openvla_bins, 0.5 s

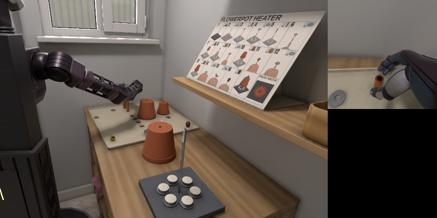R -276 -52 1416, -54 78 32, 1 -37 93, 36, tips 13 15 105, 20 64 105, 5 63 105, -8 34 55, -18 33 50. Base. Camera 1319, 5 -93 -37

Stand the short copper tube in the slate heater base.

128 136 131 127 129 128 107 128 131 128 128 126 128 128 126 128 128 128 128 128 128 128 128 128 128
